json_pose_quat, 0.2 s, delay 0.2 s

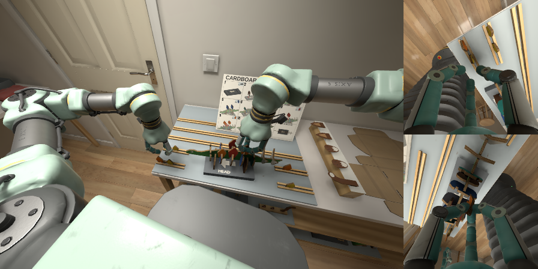R 422 -22 192, 1 1 -100, -99 -15 -1, 1, tips 0 -11 145, 5 5 144, -6 5 143. L 344 289 132, 2 -1 -100, 98 19 1, 24, tips 0 20 146, 17 -10 147, -17 -10 146. Base. Camera 99 29 585, 62 23 -75, 35 -94 0
{"right": {"position": [0.422, -0.022, 0.192], "rotation": [0.007, -0.757, 0.653, -0.003], "gripper": 0.001, "thumb": [0.000, -0.011, 0.145], "index": [0.005, 0.005, 0.144], "middle": [-0.006, 0.005, 0.143]}, "left": {"position": [0.344, 0.289, 0.132], "rotation": [0.008, 0.637, 0.771, 0.002], "gripper": 0.024, "thumb": [0.000, 0.020, 0.146], "index": [0.017, -0.010, 0.147], "middle": [-0.017, -0.010, 0.146]}, "base": [0.000, 0.000, 0.000]}

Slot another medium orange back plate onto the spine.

{"right": {"position": [0.421, -0.022, 0.193], "rotation": [0.008, -0.757, 0.653, -0.002], "gripper": 0.021, "thumb": [0.000, 0.017, 0.125], "index": [-0.011, -0.017, 0.127], "middle": [0.009, -0.015, 0.128]}, "left": {"position": [0.333, 0.330, 0.060], "rotation": [0.001, 0.648, 0.762, 0.001]}}
